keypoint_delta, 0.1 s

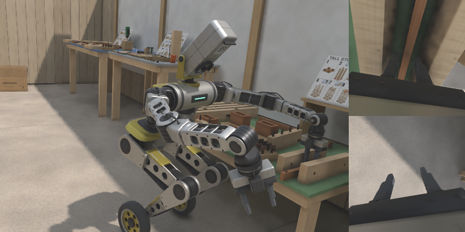R 270 432 735, 39 91 11, 92 -40 4, 59. L 694 534 1335, 2 100 1, 53 0 -85, 35. Base. Camera 595, 2 26 97, 100 -8 0

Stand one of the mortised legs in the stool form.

L504485508505499504504499504 B500500500
